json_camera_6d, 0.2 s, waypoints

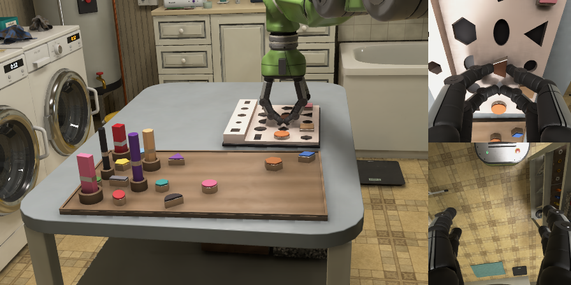R 569 -57 804, 5 93 37, -94 -8 33, 126, tips 18 -74 147, 18 74 147, -18 74 147, -18 -74 147. L 151 -54 1124, 5 95 32, 98 1 -19, 16, tips 18 16 146, 18 -16 147, -18 -8 144, -18 8 144. Base. Camera 401, -5 -93 -37
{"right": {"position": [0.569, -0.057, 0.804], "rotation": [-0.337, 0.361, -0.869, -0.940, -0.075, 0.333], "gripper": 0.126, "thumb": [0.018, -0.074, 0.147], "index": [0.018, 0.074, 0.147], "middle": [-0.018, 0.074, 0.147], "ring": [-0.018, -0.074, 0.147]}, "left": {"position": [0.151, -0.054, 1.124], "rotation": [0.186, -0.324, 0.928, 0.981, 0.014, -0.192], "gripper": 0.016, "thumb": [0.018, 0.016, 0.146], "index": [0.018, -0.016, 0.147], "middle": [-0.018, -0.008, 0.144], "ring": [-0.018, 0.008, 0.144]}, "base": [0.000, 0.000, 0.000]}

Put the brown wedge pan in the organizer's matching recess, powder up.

{"right": {"position": [0.568, -0.057, 0.804], "rotation": [-0.337, 0.362, -0.869, -0.940, -0.077, 0.333], "gripper": 0.126, "thumb": [0.018, -0.074, 0.147], "index": [0.018, 0.074, 0.147], "middle": [-0.018, 0.074, 0.147], "ring": [-0.018, -0.074, 0.147]}, "left": {"position": [0.151, -0.055, 1.125], "rotation": [0.189, -0.260, 0.947, 0.981, 0.015, -0.192], "gripper": 0.001, "thumb": [0.018, 0.011, 0.145], "index": [0.018, -0.007, 0.144], "middle": [-0.018, -0.008, 0.144], "ring": [-0.018, 0.008, 0.144]}, "base": [0.000, 0.000, 0.000]}
